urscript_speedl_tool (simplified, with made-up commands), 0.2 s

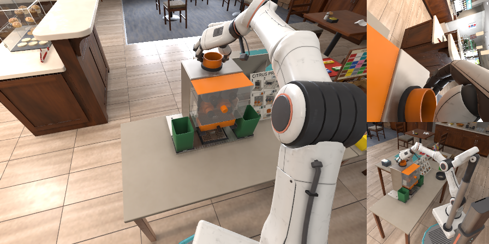R 135 398 762, 15 82 55, -97 0 26, 80, tips 20 15 176, 34 116 178, 9 116 178, -15 61 79, -31 59 72. Base. Camera 827, 0 74 67, 100 0 0

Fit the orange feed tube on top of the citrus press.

speedl(in_tool([0.000, 0.000, 0.000, 0.01, 0.00, 0.02]), a=5)
rq_move(133)
set_thumb([-0.007, -0.039, 0.009])
set_index([0.001, 0.021, 0.005])
set_middle([-0.003, 0.018, 0.010])
set_ring([0.000, 0.000, 0.000])
set_little([0.000, 0.000, 0.000])
set_base([0.000, 0.000, 0.00])
